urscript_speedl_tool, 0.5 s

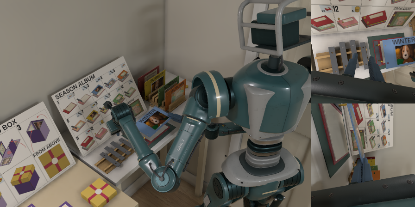R 68 1086 1291, -85 2 53, -8 -99 -8, 1. L -146 1030 1126, -8 88 47, 87 -17 46, 28. Base. Camera 1155, 0 62 79, 100 0 0

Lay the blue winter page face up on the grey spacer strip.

speedl(in_tool([0.000, 0.000, 0.000, 0.00, 0.00, 0.00]), a=5) # right
rq_move(254) # right
speedl(in_tool([-0.045, -0.079, 0.032, 0.48, -0.01, -0.45]), a=5) # left
rq_move(191) # left
set_base([0.000, 0.000, 0.000])
